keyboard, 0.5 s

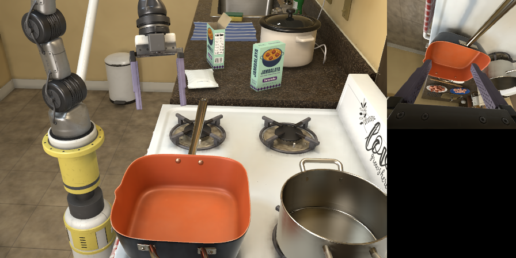R -70 368 728, 9 88 -48, 98 0 19, 80. Camera 595, 0 51 86, 100 1 0

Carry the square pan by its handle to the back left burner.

> d28 f22 w12 k9 q43 j31
